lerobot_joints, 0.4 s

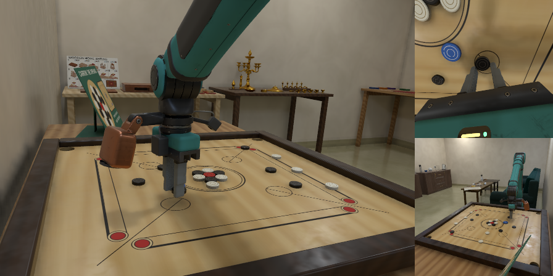R joints -6 10 110 0 60 -102, 703 64 33, -1 0 -100, -95 -30 0, 30. Base. Camera 107 215 289, 91 -34 -23, -33 -94 5
{"j1.pos": -5.6, "j2.pos": 10.0, "j3.pos": 110.4, "j4.pos": 0.1, "j5.pos": 59.8, "j6.pos": -102.0, "grip.pos": 27, "forward.pos": 0.0, "left.pos": 0.0, "turn_left.pos": 0.0}

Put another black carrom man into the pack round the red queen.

{"j1.pos": -0.4, "j2.pos": 15.4, "j3.pos": 103.1, "j4.pos": -0.1, "j5.pos": 61.6, "j6.pos": -107.2, "grip.pos": 25, "forward.pos": -0.2, "left.pos": 0.0, "turn_left.pos": 0.0}
